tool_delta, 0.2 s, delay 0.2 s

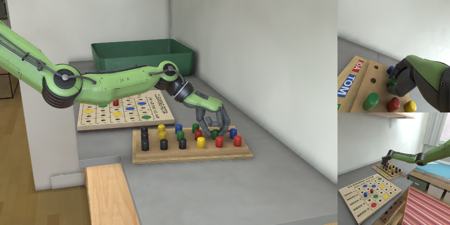R 130 453 1048, 22 97 -5, 95 -22 -21, 18, tips 15 30 124, 24 62 126, 7 62 125, -10 41 66. Base. Camera 1299, 0 35 94, 100 1 0

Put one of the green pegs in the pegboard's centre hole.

R500502494500500501482t501510497i499494498m499495498r500500497 B500500500
